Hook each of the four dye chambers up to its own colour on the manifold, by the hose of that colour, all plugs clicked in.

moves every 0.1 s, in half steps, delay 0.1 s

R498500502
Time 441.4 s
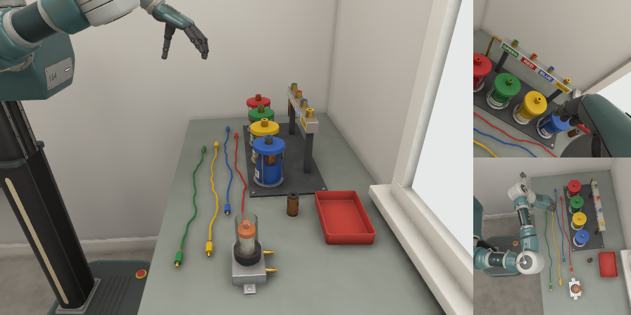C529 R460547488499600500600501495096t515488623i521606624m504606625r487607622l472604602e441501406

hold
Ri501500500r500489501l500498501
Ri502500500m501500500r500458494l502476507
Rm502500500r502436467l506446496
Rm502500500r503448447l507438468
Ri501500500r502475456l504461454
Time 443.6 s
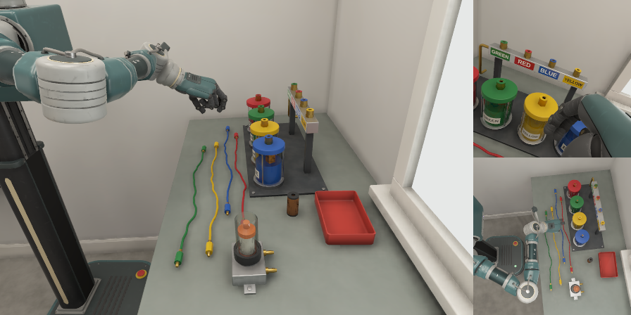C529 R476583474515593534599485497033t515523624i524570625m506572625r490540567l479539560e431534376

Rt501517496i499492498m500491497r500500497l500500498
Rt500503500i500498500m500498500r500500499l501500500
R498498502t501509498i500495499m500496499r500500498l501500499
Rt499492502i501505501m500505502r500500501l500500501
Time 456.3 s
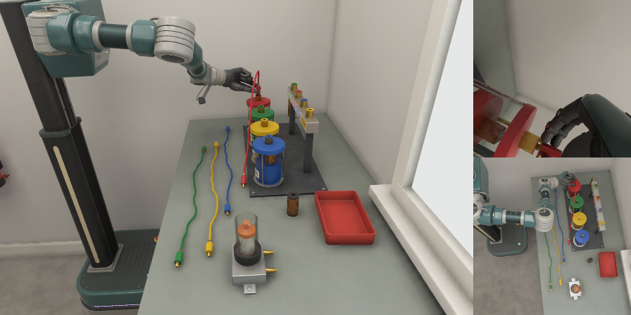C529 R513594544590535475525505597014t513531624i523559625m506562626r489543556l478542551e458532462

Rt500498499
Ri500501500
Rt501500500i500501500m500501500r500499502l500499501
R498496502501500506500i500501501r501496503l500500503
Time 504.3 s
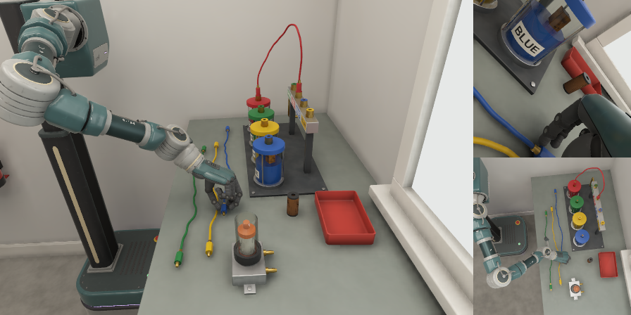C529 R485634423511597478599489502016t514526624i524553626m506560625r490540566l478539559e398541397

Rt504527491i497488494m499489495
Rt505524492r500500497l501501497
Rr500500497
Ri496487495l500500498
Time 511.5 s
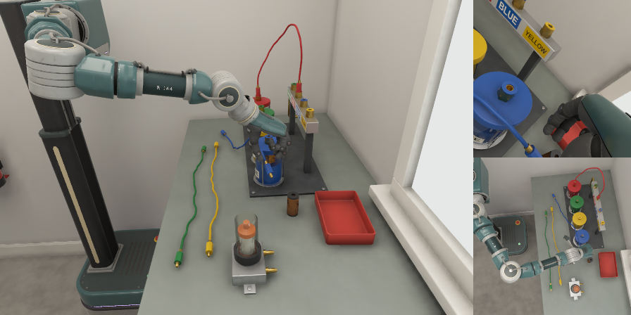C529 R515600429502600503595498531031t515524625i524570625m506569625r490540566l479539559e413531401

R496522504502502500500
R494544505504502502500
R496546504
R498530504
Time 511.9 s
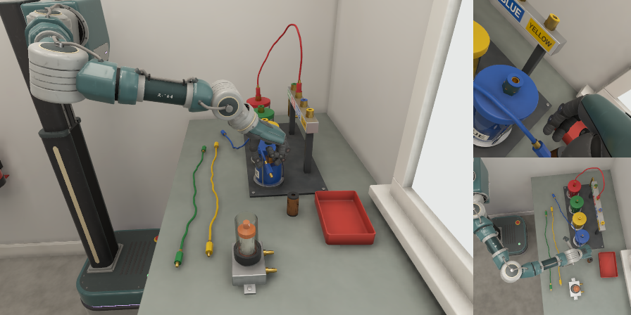C529 R514606429501600505595498530031t515524625i524570625m506569625r490540566l479539559e414533402

R496514504
hold
hold
Rt500504500i500497500m500498501
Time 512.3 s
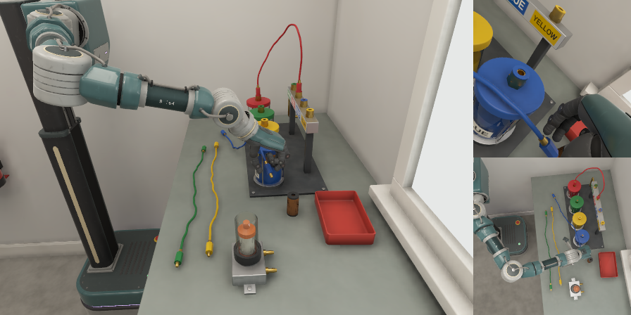C529 R514610430501600505595498530031t515524625i524570625m506569625r490540566l479539559e414535402

Rt500507500i500495500m500496501
Ri500495500m500495500
R498498502t500506500i500495500m500494500
Rt500506500i500495500m500494500
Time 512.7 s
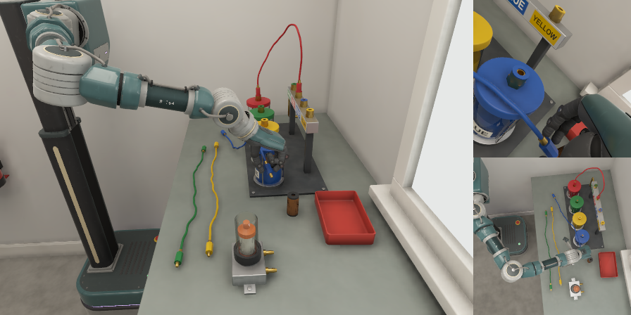C529 R514610430501600505595498530020t515530625i524565625m506565626r490540566l479539559e414535402

Rt500505500i500495500m500495500
Ri500495500m500494500
Rt500503499i500499500m500498499
Rt501513495i499495498m500494497r500500499l500500499
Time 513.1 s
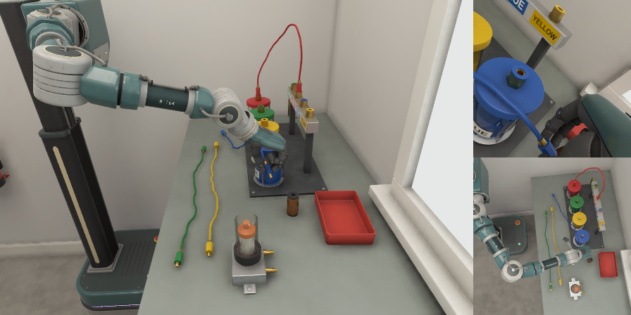C529 R514610430501600505595498530013t515532625i524561626m507561626r490540566l479539559e415535402

Rt502523491i498492496m499491495r500500497l500500497
Rt503528488i498488495m499487493l501500497
Rt503526490m499487494r500500497
Rr500500497l501501498
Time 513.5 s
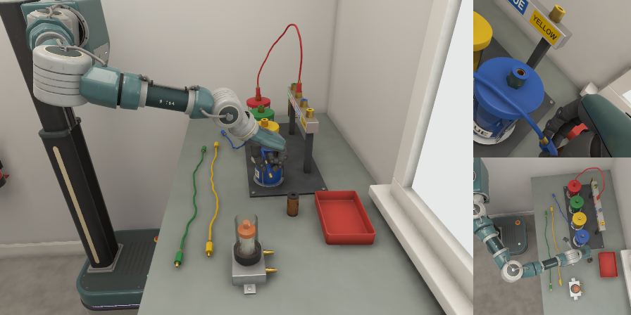C529 R514610430501600505595498530010t515535624i524561625m506561625r490540563l479539557e415535402

Rl500500498
Rr500500497l500500498
Rr500500497l500500498
hold
R498496502r500501497l500501498
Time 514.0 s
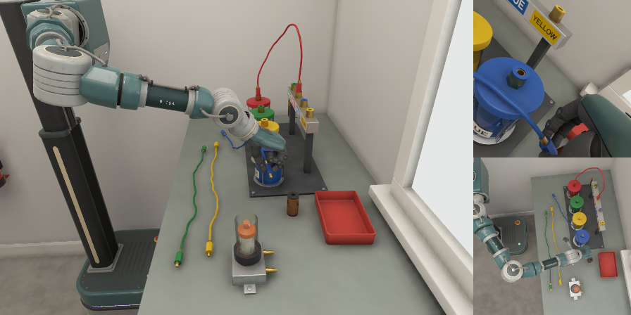C529 R514610430501600505595498530010t515536624i524561625m506561625r490540560l479540554e415535402

hold
hold
Rr500501499l500501499
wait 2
R490480499516516494500r499502499
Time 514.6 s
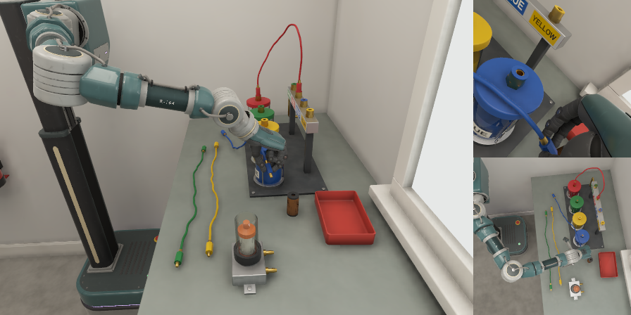C529 R514609430501600505595498530010t515536624i524561625m506561625r490541557l478541552e415535402

R484462498529532491500e462486480
R480454496535538489500
R482456498537540488500
R484458500537540488500
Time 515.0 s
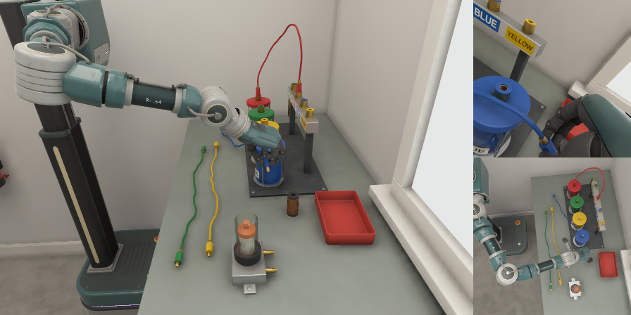C529 R512603429509597521599489510010t515535624i524561625m506561625r490543556l478542551e407532399

R484460504535538491500
R489462509535538491500
R494466517533538489500
R500472524533536489500e482518498
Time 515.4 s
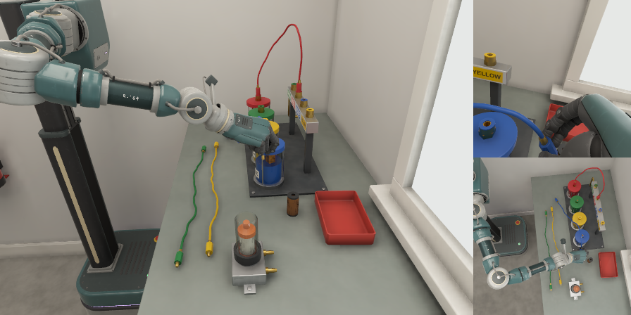C529 R510594430526587541596483477010t515535624i524561625m506561625r490543556l478542551e398531395

R505480528531534491500e486528499
R509486531531534491500e494536503
R515490535535536489500
R518494536537538488500
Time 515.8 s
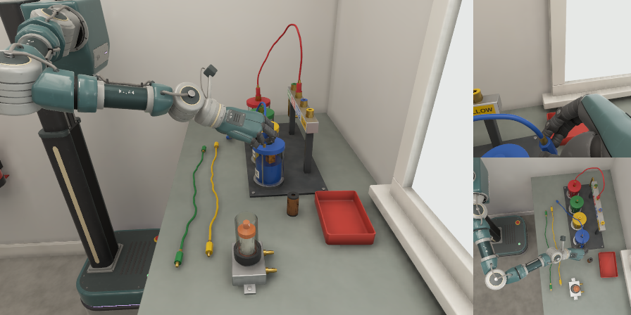C529 R512589436544574551585485449010t515535624i524561625m506561625r490543556l478542551e395536395

R518494538537540488500
R513494531529534489500
R506494518515518492500
hold
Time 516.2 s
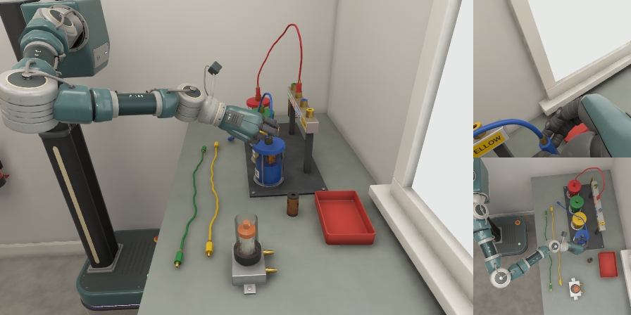C529 R517588443563556553567495426010t515536624i524561625m506561625r490543556l478542551e398546398

hold
hold
hold
hold
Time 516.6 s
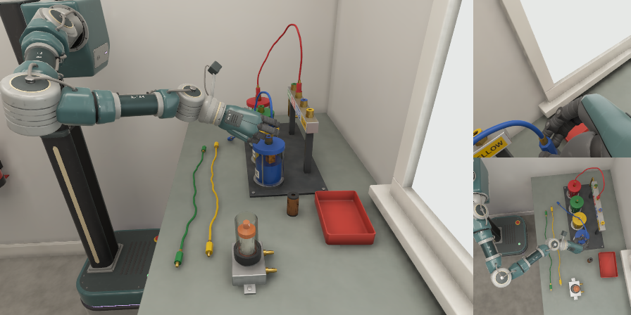C529 R517587443565555553565496424010t515536624i524561625m506561625r490543556l478542551e398547398

R494500525
R492502545
R493508549
R496514541
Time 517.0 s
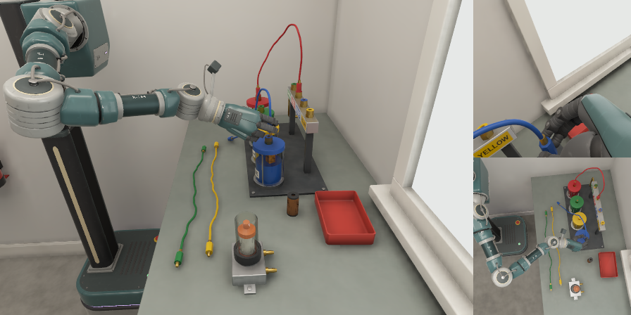C529 R516588448565555553565496424010t515536624i524561625m506561625r490543556l478542551e400548399

R496514522
R497512508
R498510502
R498508502
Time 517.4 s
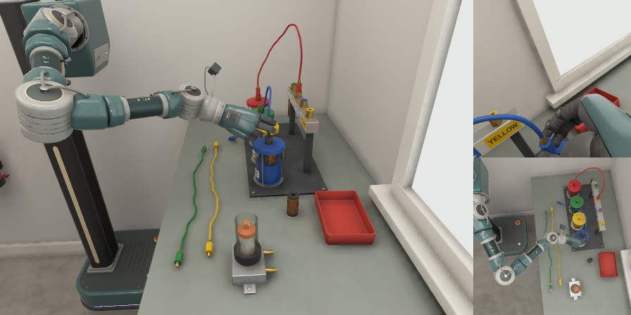C529 R516591453565555553565496424010t515536624i524561625m506561625r490543556l478542551e401552401

R498506502
R496508500
R496512502500500502500t502524490i497487496
R498516504
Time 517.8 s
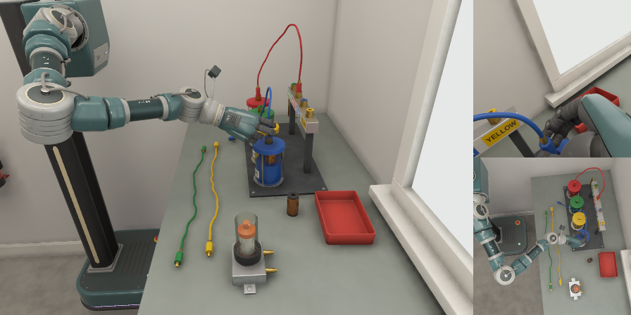C529 R516592453565554553565495424010t516536624i524561625m507561625r490543556l478542551e401553401

R498516504
R496514504
R496506504
R498502504t499523491i498486495
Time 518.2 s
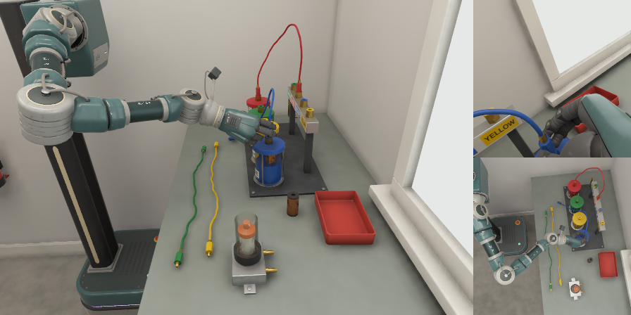C529 R516593453565554553565495424010t517536624i524562626m507561625r490543556l478542551e402553401

R498500504
hold
hold
R498498502
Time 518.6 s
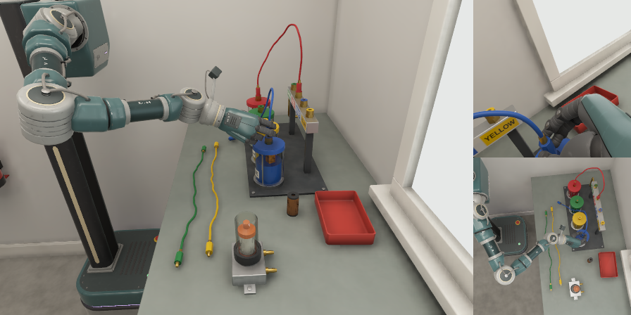C529 R516593453565555553565496424010t516536624i525561625m507561625r490543556l478542551e402553401

hold
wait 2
R498498502
hold
hold
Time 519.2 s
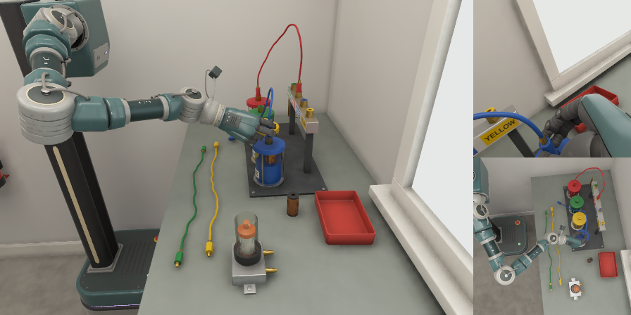C529 R516593453565555553565496424010t516535624i525561625m506560625r490543556l478542551e402553401

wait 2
Rt500514495i498493497m500493497
Rt500501500i500499500m500499500
Rt500499500i500501500m500501500
Rt500499500i500502500m500502500
Rt500499500i500502500m500502500
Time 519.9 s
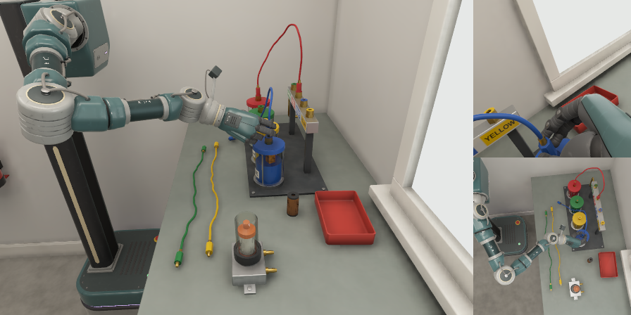C529 R516593453565555553565496424013t516533625i525562626m507561626r490543556l478542551e402553401

Rt500498500i500503500m500503500
Rt500497499i500503500m500503500
Ri500501500m500502500
Rt500497500r500498504l500499502
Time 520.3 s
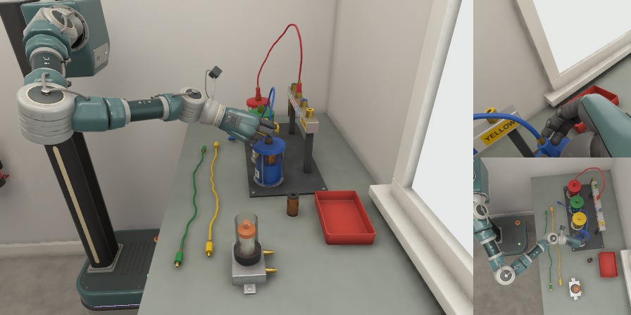C529 R516593453565555553565496424019t515531625i524565625m507565626r490543556l478542551e402553401

Rt500499500r500499503l501497503
R498496504493500509500i499500500r500498507l501498505
R503490506480502526500l500499503
R507486507470502539500r500500504l500500502
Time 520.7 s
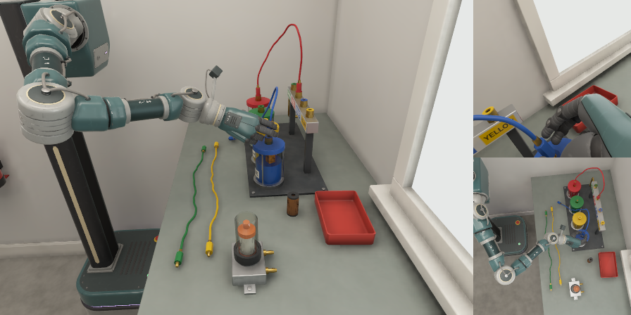C529 R516593453563558552565496424021t515529624i524565625m507565626r490541560l479539554e402552401

R507486509466500545500r500500502l500500502
R505488510466500547500r500500502
R503492508466502547500l501500502
R501494508471502537500r500500502l501500502
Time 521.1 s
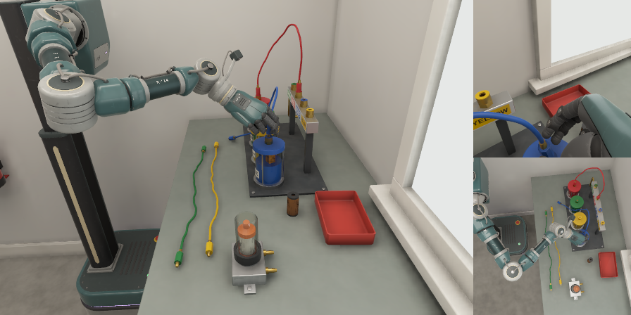C529 R517591454541585534565499424021t515529624i523565625m507565626r490541564l478539557e414549405

R501496506486500519500
hold
hold
Rr500499500
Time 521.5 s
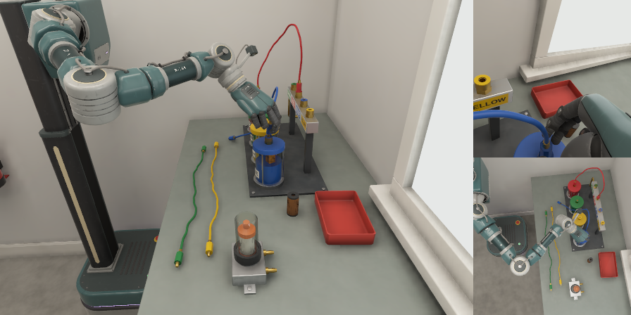C529 R517591454525594522565501424021t515529624i523565625m507565626r490541566l479539559e422548410

hold
R503500506498500498500
R505500506t500504500i500495500m500494500
R502500504498500498500
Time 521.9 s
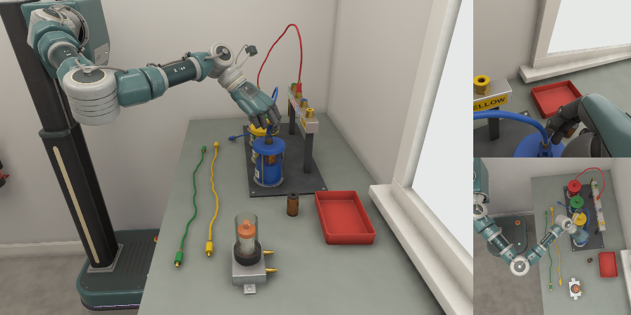C529 R517591454526594522565500424021t515529624i523565625m507565626r490540566l479539559e423548410

Rt500504500i500494500m500494500
Rt500499500i500494500m500494500
Ri500494500m500499499
Rt500503499i500499499m499498498
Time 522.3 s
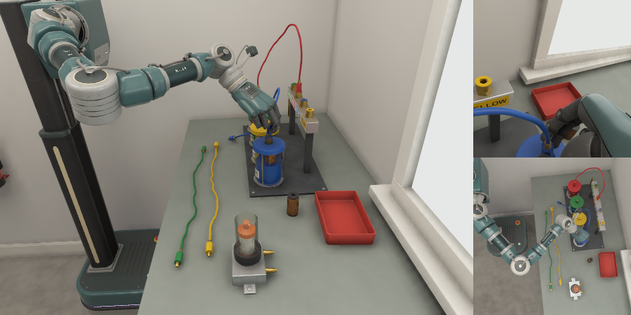C529 R518591454527594521565499424013t516531625i524559626m507560626r490540566l479539559e423548411

Rt500511498i499499499m499497498r500500499l500500499
Rt501516496i499497498m499493498r500500497l500500497
Rt500512497m500495499l501500497
Ri499495498m500494497r500500497
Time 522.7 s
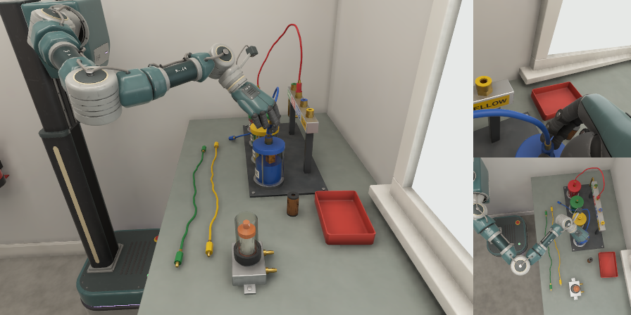C529 R518591454527594521565499424011t516533624i523558626m506559625r490540565l479539558e423548411

Rm500493497r500500497l501501497
hold
Rt500511497r500500497
R496500500502500498500t501516494i499493497m499491496r500501497l500500498
